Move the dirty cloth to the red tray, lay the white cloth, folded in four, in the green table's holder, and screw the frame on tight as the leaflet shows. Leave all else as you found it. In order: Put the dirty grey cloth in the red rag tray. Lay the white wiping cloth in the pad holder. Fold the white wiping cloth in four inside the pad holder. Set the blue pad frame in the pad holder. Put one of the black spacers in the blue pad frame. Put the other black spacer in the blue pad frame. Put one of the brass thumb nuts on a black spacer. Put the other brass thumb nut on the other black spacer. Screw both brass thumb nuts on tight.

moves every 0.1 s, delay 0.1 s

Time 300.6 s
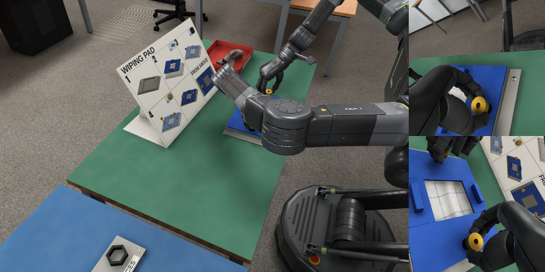C545 R563670481501600500403501475021t512528624i523564625m506564625r490542556l478541551e636589541 L542670435500600501403500475022t516472624i523435625m507436625r490457556l478459551e542603363

R500499499501552500500 L502499499499552501500e504500545
R500499498501554500500 L502499499499555501500t499483495
R499499498502554500500e455508469 L501499499499554501500e507494535
R499499499502554500500e455504464 L501499499499554501500
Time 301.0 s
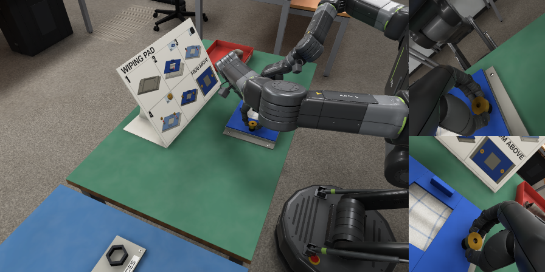C545 R563670482500600498412501547021t514529624i524565625m506564625r490543556l478541551e625600536 L542670435500600501412500547022t517472624i523435625m507437625r490457556l478459551e544603380

R499499499502551500500 L501499499499552501500
R499499499502543500500e471500472 L501499499499543501500e504491514
R499499499501531500500e479489477 L501499500499531501500t498482494m499504498
R500498499501516500500 L501499500499516501500
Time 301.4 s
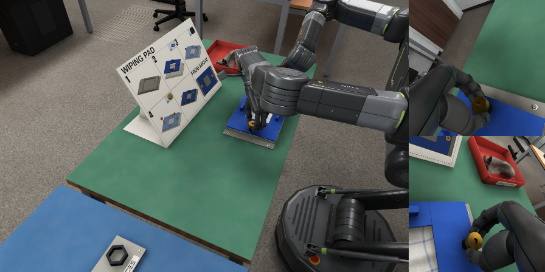C545 R563670481500600499465501594021t514528624i524565625m506564625r490543556l478541551e611601524 L542670435501600501464500593022t517472624i523435626m507436625r490457556l478459551e546600388

hold
R499499500 L501499499500501501500
Lt498484495i499509497
hold
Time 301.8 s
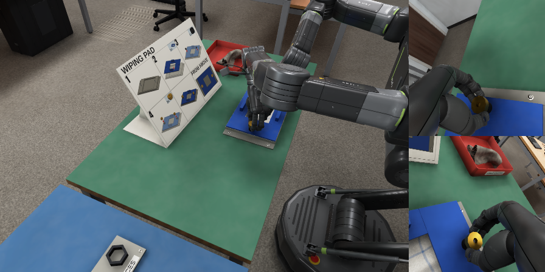C545 R563670481500600499478501598021t515529624i524565625m506564625r490543556l478541551e608599521 L542670435501600500478500597021t516471624i523434626m506436625r490457556l478459551e546598389

R499499500501498500500t502511497i499494498m500496498 L501499499500499501500t498490497i499506498m500503499
R499499500501496500500t500502500i500499500m500499500 L501499499500496501500t500498500i500501500m500501500
R499499500501491500500t500499500i500501500m500501500 L501499499500491501500t500501500i500499500m500499500
R499499500501481500500t500499500i500502500m500502500 L501499499499482501500t500501500i500498500m500498500
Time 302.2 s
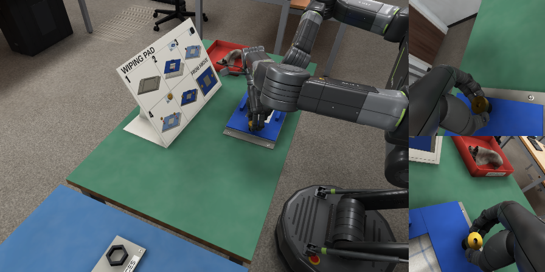C545 R563670481500600499476501597022t515528625i524565625m506564625r490543556l478541551e608599521 L542670435501600501475500597022t516472624i524434625m506436625r490457556l478459551e546599389

R500499500501470500500t500498500i500502500m500502500e513489513 L500499499499471501500t500501500i500498500m500497500
R500499500500459500500t500498500i500503500m500502500 L500499499500459500500t500502500i500497500m500497500e497507489
R500498500500451500500t500497500m500503500 L499499498500451500500
R501498499500448500500e538491530 L499498498500448501500t501501499e494506474
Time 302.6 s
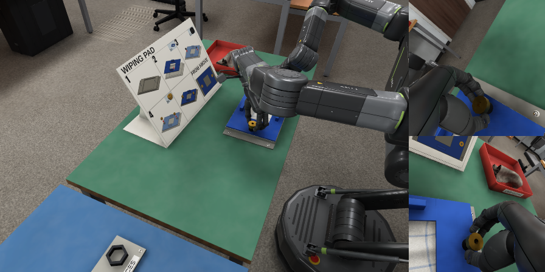C545 R563670482500600500438500579027t515525625i524568625m506567625r490543556l478541551e614595527 L542670436500600500439500579028t516475625i524431625m506433625r490457556l478459551e545601387

R502499499500447500500 L500499498500446501500m500499500r500501502l500501501
R501499500500447500500r500499502l500499501e539492524 L500498499501447500500l500502502e494503462
R501498500500449501500r500497504l501497503 L500499499501450500500t500499500
R500498500500457501500r500498506l501498505e520485508 L500499499500457500500r500500502l501500502
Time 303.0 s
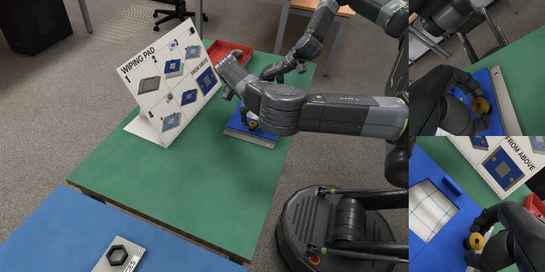C545 R563670481501600500401501513031t515523625i524570625m506569625r490543557l478541551e630591538 L542670435500600500401500513031t516477624i524430625m506432625r490458557l478460552e543604373

R500499500499463500500t500501500r500499503e507475498 L501499498500462500500m500499500r500501504l501500503e500498467
R500499500499468500500r500500502l500500502 L501498499501468500500t499500500r500501504l500500503
R500498501499473501500r500500502l500500502 L500498499501473500500l500500502
R500498501500478501500e496488494 L501499499501478500500t500499500l500500501
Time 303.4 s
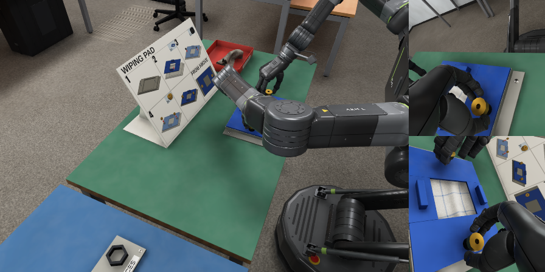C545 R563670481501600500410501456031t515524625i524570625m506569625r490540562l479539556e635582538 L542670435500600500410500457031t515477624i524430625m506431625r490459561l479460555e543603358

R499498500500480501500r500500502e501511504 L501499499501480501500e503494481
R500499499500480500500r500500502l501500502e505531511 L501499499500480500500
R501499500500479500500r500500502 L501498500500480500500r500500501l500500501
R502500501500473500500r500500502 L501500500500474500500r500500502l500500502
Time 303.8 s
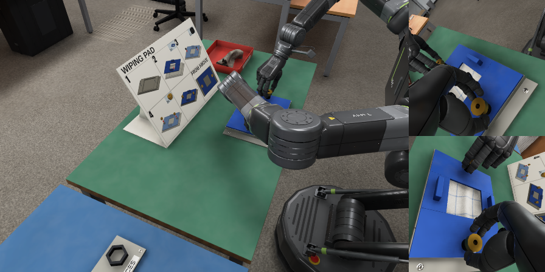C545 R563670481500600500428500431031t515524625i524570625m506569625r490540564l479539558e635585539 L542670435500600500428500430031t515476624i524430625m506430625r490459562l478460556e544601350

R501499500500466500500l500500501 L500499499500467501500e506485479
R501499498500464500500 L501499498500465500500r500500502
R501498498500469500500 L501498499501470500500l501500501
R501499499500475500500 L501499500501476500500e503479499
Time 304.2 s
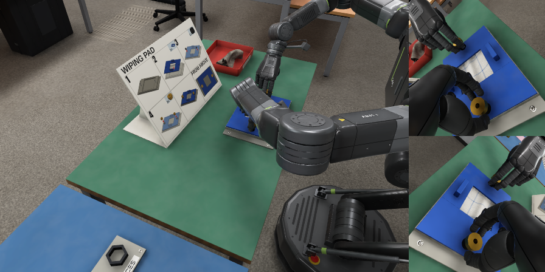C545 R563670481500600500465500406031t515524625i524570625m506569625r490540566l479539560e633598540 L542670435500600499466499406031t515476624i524430625m506430625r490459564l478460558e546596342

R500499500500478500500 L501499501500478500500r500501501e503468506
R501500500500479500500 L501499500500478500500l500500501
R501499500500479500500 L501498499500479500500e504471510
R501499500500480500500e484502490 L502499499500480500500e502488505
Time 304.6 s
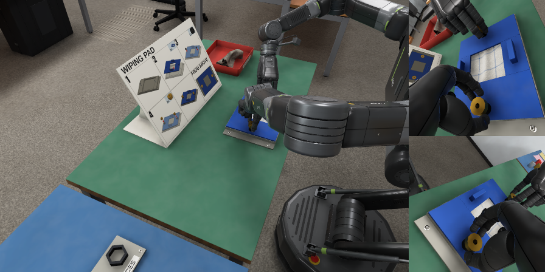C545 R563670481500600500500500400031t515524625i524570625m506569625r490540566l479539560e627602537 L542670435500600500500500400031t515476624i524430625m506430625r490460565l479461559e548583344

R500499500500480500500 L502499500500479500500e499507496
R500499499501480500500 L501499500500479500500
R501500499501480500500 L500500499500479500500
R501498500500478500500e483500485 L500498500500478500500
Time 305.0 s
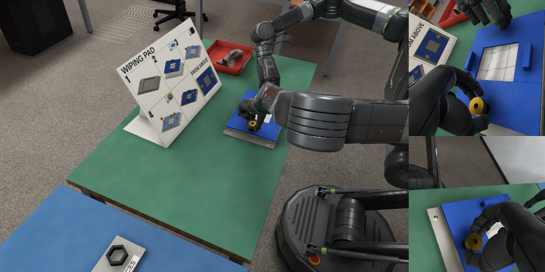C545 R563670481500600500530500405031t515524625i524570625m506569625r490540566l479539560e620603533 L542670435500600500529500404031t515476624i524430625m506430625r490460566l479461559e548584343

R501499500500469500500 L501498500500468500500
R501499500501458500500e472500472 L501499501500458500500
R501500500501451500500 L500500501500451500500
R500499500501449500500e473496469 L500499501500448500500e490511542
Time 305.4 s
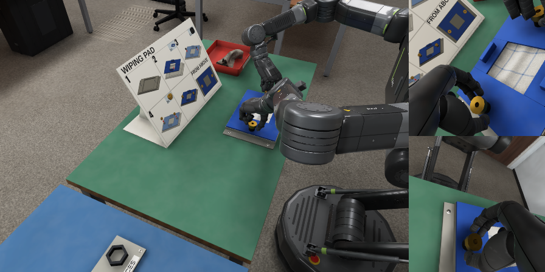C545 R563670481500600500570500428031t515524625i524570625m506569625r490540566l479539560e611604524 L542670435501600500569500428031t515476624i524430625m506430625r490460566l479461559e546591345

R500500500500448500500 L502499500500447500500
R501498500501448500500e482493475 L502499500499447501500e495509550
R501498500501454500500 L502499500499454500500
R501499500501463500500 L502499500499463500500
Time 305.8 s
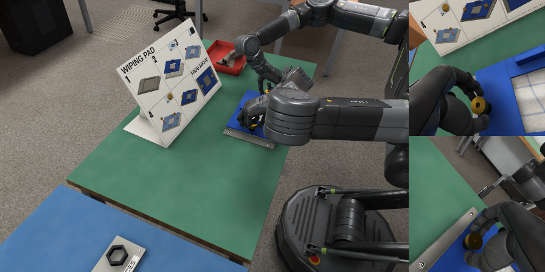C545 R563670481500600499600500496031t515524625i524570625m506569625r490540566l479539560e602602513 L542670435500600501600500497031t515476624i524430625m506430625r490460566l479461559e543596363

R501500500501478500500 L502500500499477500500
R501498499501492500500
R501498499
R501499500500500500500
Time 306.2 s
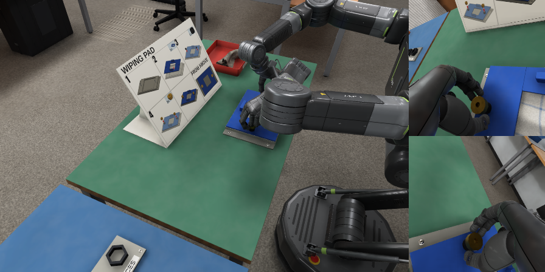C545 R563670481500600500595500532031t515524625i524570625m506569625r490540566l479539560e600601510 L542670435499600501595500532031t515476624i524430625m506430625r490460566l479461559e543599372

Re499497499
Le500496502
hold
hold
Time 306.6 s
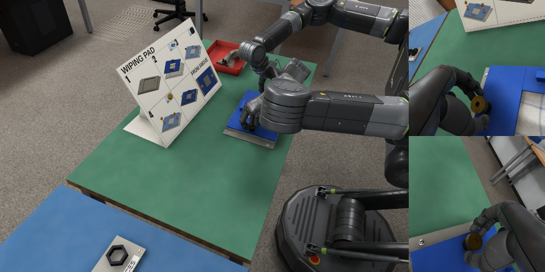C545 R563670481500600500595500532031t515524625i524570625m506569625r490540566l479539560e600600510 L542670435500600500595500532031t515476624i524430625m506430625r490460566l479461559e543598372

Rt500503500i500498500m500499500 Li500502500
R501499499500501500500t500506500i500495500m500495500 L501499500500501500500t500496500i500505500m500504500
R501499500500503500500t500506500i500495500 L501499500500503500500
R501499500500505500500t500501500i500495500m500495500 L501499500500505500500i500505500m500504501
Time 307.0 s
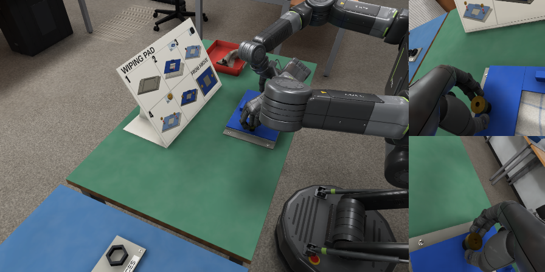C545 R563670481500600500595500531025t515527625i524567626m506567625r490540566l479539560e600600510 L542670435500600500595500531027t515474624i524432626m506432625r490460566l479461559e543598372

R501499500500511501500t500502499i500499500m500499500 L501499500500511500500t500497501i500499500m500499501
R501499500500520501500t501509498i499496499m500497499r500500499l500500499 L501499500500520500500t500497499i500503499m500501499
R501500500500534500500t502516496i499493498m500495498r500500497l501500497e506506509 L501499500500534500500t500491498i499506498m500504498r500499498l500500498e501492471
R501499500500546500500t503520494i499491497m500492496 L500499500500546500500t501486495i499511497m500508496r500500497
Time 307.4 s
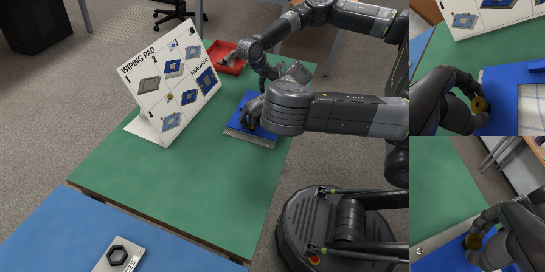C545 R563670481500600500600500508023t514528625i524566626m506565625r490540566l479539559e601601512 L542670435500600500600500508024t516472624i524433626m506433625r490460566l479461559e543597368

R501499500500552500500t504519494m500493497r500500497l501501497e517506523 L501499500500552500500t501485495m500508497l501500497e505491452
R502499500499553500500i498490497m500492497r500500497l501500497 L502498500500553500500t501484496r500500497
R502499500499551501500l501500498e527502530 L502498500500551500500m500507498r500500497l501499498e508490460
R502499500499549501500r500500497l500500498 L502499500501549500500t501485496l500500498
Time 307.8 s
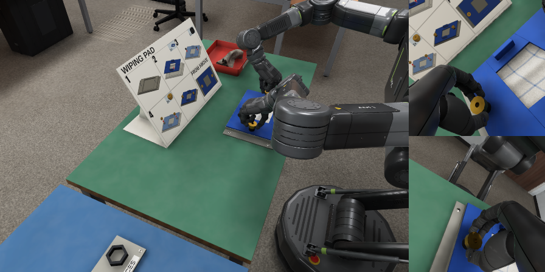C545 R562670481500600500578500437021t514529624i524565625m506564625r490540561l479539555e608604520 L542670435500600499578499437021t516471624i525435625m506434624r491460562l479460556e544593350

R502499500499539500500 L502499500501540500500r500500497l500500498e507483485
R502499500499528500500r500501497l500500498 L502499500501528500500e504479499
R502499499500521500500 L502499500501522500500r500499497l500499498
R502499499500520501500r500501498l500501498e514497512 L502499500500520500500
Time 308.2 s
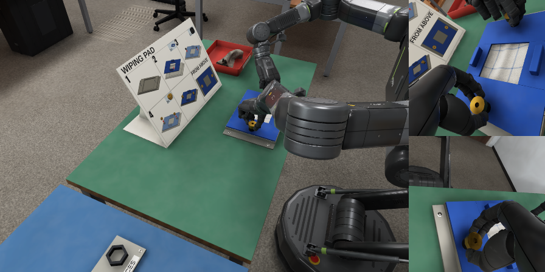C545 R562670482500600500535500406021t514529624i524565625m507564625r490541559l479539553e618603530 L542670435500600500535500406021t515471624i525435625m506434625r491460559l479460554e548586343

R502499499500519501500 L502499500500519500500
R502499499500519501500 L501499500500519500500r499499499l500499498e500499503
R502499499500520500500t504519495r500501499l500501499 L501499501500521500500
R502499499500521500500 L501499500500522500500
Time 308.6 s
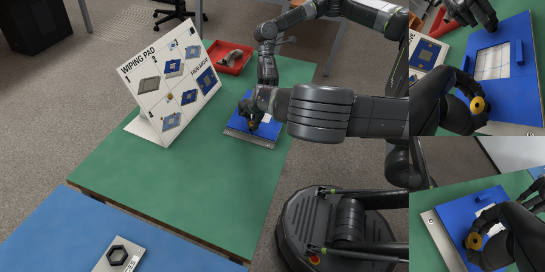C545 R563670482500600500507500400021t514528624i524565625m506564625r490541557l479540552e624602535 L542670435500600500507500400021t515471624i525435625m506435625r490459557l478459552e548580345

R502499499500521500500e515493509 L501499500500522500500t501484495i498508498r500499499
R502499499500521501500i499492498r499501499l500501500 L502499500500522500500
R502499499500524501500 L502499500501525500500
R502499499500531500500e515484507 L502499500501531500500e495523510
